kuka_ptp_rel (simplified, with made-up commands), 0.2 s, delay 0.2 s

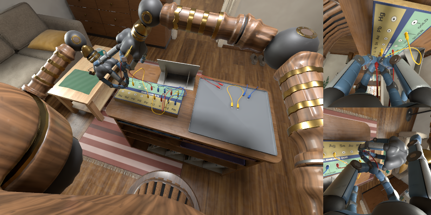R joints 0 94 -86 91 93 -59 41, 565 375 296, 0 57 -82, 64 63 44, 0, tips 0 -9 165, 123 0 175, -1 6 166, -116 0 177. L joints 88 61 -78 113 101 -94 -100, 538 384 166, 5 -60 -79, 60 65 -46, 6, tips 0 11 178, 14 0 178, 0 -14 177, -12 0 178. Torso joints 290. Base. Camera 104 27 722, 53 17 -83, 31 -95 0

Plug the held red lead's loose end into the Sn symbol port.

R: PTP_REL {A1 1.37, A2 0.83, A3 -0.51, A4 2.58, A5 -1.78, A6 -0.15, A7 3.11}
L: PTP_REL {A1 -1.41, A2 0.65, A3 -0.14, A4 0.54, A5 -1.16, A6 0.22, A7 1.45}
L: GRIP(0.0)
